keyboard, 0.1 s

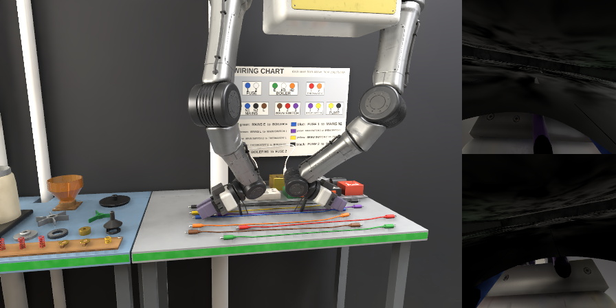R 358 341 922, 88 47 13, -14 0 99, 17. L -87 343 861, -88 47 -12, 14 0 -99, 17. Base. Camera 368, 0 19 98, 100 0 0

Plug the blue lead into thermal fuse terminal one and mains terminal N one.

L> x1
